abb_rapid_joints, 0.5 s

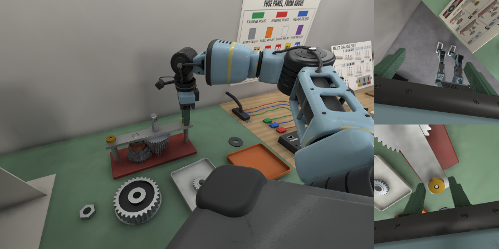R joints 145 72 -122 92 -82 87 153, 477 -500 134, 0 -1 -100, 70 -72 1, 44. L joints 5 144 44 95 141 -94 37, 426 260 398, 0 0 -100, 0 -100 0, 110. Torso joints 428. Base. Head -54 36. Camera 155 -71 493, 48 -65 -58, -81 -59 0
T_ROB_R: MoveAbsJ [145.4,72.1,-122.4,92.2,-81.7,87.0,153.0], vmax, fine, tool0;
T_ROB_R: g_MoveTo 43.9;
T_ROB_L: MoveAbsJ [4.9,144.1,43.6,94.7,140.8,-94.4,37.3], vmax, fine, tool0;
T_ROB_L: g_MoveTo 110.0;
Set_torso [427.7];
Set_base [0.0,0.0,0.0];
Set_head [-53.7,35.7];

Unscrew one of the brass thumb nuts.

T_ROB_R: MoveAbsJ [145.0,72.2,-122.4,92.3,-81.8,86.6,152.9], vmax, fine, tool0;
T_ROB_R: g_MoveTo 3.9;
Set_base [-0.1,-0.1,0.0];
Set_head [-53.6,35.7];
